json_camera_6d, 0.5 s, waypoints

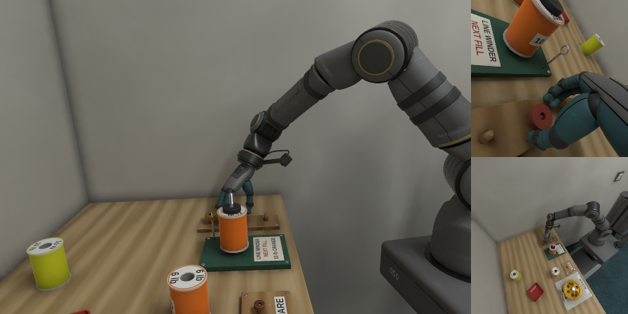R 6 133 769, 6 96 27, -82 20 -53, 45, tips 12 10 104, 20 68 105, 5 68 105. Base. Camera 366, -6 -96 -27
{"arm": {"position": [0.006, 0.133, 0.769], "rotation": [0.564, 0.187, -0.804, -0.823, 0.204, -0.530], "gripper": 0.045, "thumb": [0.012, 0.010, 0.104], "index": [0.020, 0.068, 0.105], "middle": [0.005, 0.068, 0.105]}, "base": [0.000, 0.000, 0.000]}

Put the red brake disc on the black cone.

{"arm": {"position": [0.007, 0.136, 0.769], "rotation": [0.571, 0.186, -0.800, -0.818, 0.205, -0.537], "gripper": 0.035, "thumb": [0.012, 0.016, 0.104], "index": [0.020, 0.060, 0.105], "middle": [0.005, 0.060, 0.105]}, "base": [0.000, 0.000, 0.000]}
